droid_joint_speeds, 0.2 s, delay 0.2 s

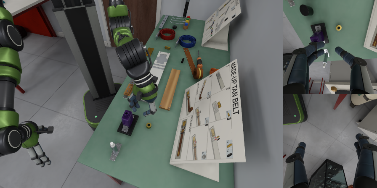R joints 2 47 29 -2 -116 -2, 635 -246 906, 0 0 -100, 100 0 0, 126, tips 0 -75 146, 12 74 147, -12 74 147. L joints -7 25 86 -18 -79 -137, 671 165 1016, 2 -15 -99, 82 57 -7, 27, tips 0 23 145, 12 -22 147, -12 -21 146. Torso joints 736. Base. Camera 957 72 1507, -58 20 -79, 33 94 -1

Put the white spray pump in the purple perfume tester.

[0.00, 0.00, 0.01, 0.00, 0.00, 0.00, 0.00, 0.000, 0.000, 0.000, 0.000, 0.000, 0.000, 0.000, 0.000, 0.000, -0.29, 0.56, -1.03, -0.09, 0.33, 0.05, 0.79, 0.000, 0.000, 0.000, 0.000, 0.000, 0.000, 0.000, 0.000, 0.000, 0.000, 0.000, 0.000, 0.00]
